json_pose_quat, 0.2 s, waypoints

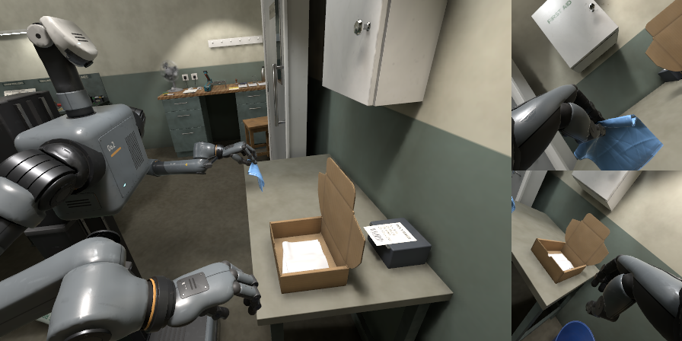R 419 -398 190, 32 13 -94, 87 36 34, 28, tips 16 25 124, 26 69 125, 6 69 124, -15 70 121. L 502 248 147, 71 -3 -71, -71 3 -71, 0, tips 16 -34 125, 24 -51 125, 6 -50 124, -14 -43 56. Base. Camera 470 -660 589, 4 88 -47, 99 -9 -8
{"right": {"position": [0.419, -0.398, 0.190], "rotation": [0.096, 0.547, 0.818, 0.145], "gripper": 0.028, "thumb": [0.016, 0.025, 0.124], "index": [0.026, 0.069, 0.125], "middle": [0.006, 0.069, 0.124], "ring": [-0.015, 0.070, 0.121]}, "left": {"position": [0.502, 0.248, 0.147], "rotation": [0.266, -0.639, 0.668, -0.274], "gripper": 0.000, "thumb": [0.016, -0.034, 0.125], "index": [0.024, -0.051, 0.125], "middle": [0.006, -0.050, 0.124], "ring": [-0.014, -0.043, 0.056]}, "base": [0.000, 0.000, 0.000]}

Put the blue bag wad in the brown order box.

{"right": {"rotation": [0.096, 0.548, 0.818, 0.146], "thumb": [0.016, 0.024, 0.124], "index": [0.025, 0.069, 0.125]}, "left": {"position": [0.512, 0.199, 0.156], "rotation": [0.259, -0.631, 0.676, -0.278], "thumb": [0.018, -0.050, 0.120], "index": [0.023, -0.043, 0.122], "middle": [0.006, -0.046, 0.122], "ring": [-0.013, -0.043, 0.056]}}
